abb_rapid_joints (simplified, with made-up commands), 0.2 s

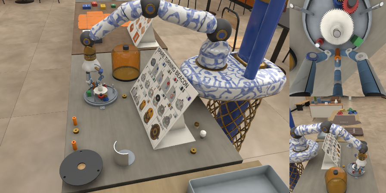R joints 15 68 4 57 -4 56 -10, 657 -132 51, 0 1 -100, 100 -2 0, 19, tips 0 -18 146, 14 8 146, -16 9 146. Torso joints 582. Base. Camera 635 894 722, -20 -77 -60, -97 23 4
MoveAbsJ [14.7,67.8,4.2,57.0,-3.9,55.5,-10.1], v10, fine, tool0;
g_MoveTo 18.7;
Set_thumb [0.0,-17.6,145.9];
Set_index [14.3,7.8,146.2];
Set_middle [-15.8,9.0,146.4];
Set_torso [582.3];
Set_base [0.0,0.0,0.0];

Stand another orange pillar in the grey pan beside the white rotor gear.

MoveAbsJ [14.8,67.1,4.2,57.3,-3.8,55.9,-10.1], v30, fine, tool0;
g_MoveTo 28.2;
Set_thumb [0.0,-21.2,145.9];
Set_index [19.3,10.4,146.3];
Set_middle [-19.1,11.1,146.5];
Set_base [-0.1,0.0,0.0];
